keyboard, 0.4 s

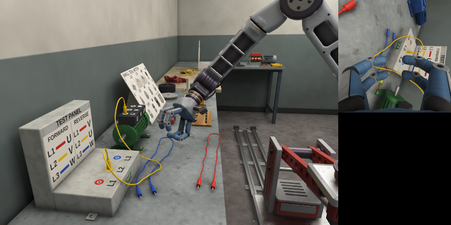R -10 330 754, -59 60 -54, -51 -79 -33, 30, tips 19 -23 131, 18 23 131, -18 23 131, -18 -23 131. Base. Camera 458, 0 32 95, 100 1 0

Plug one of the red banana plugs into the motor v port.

> d35 f20 s26 i21 q29 j4 x1
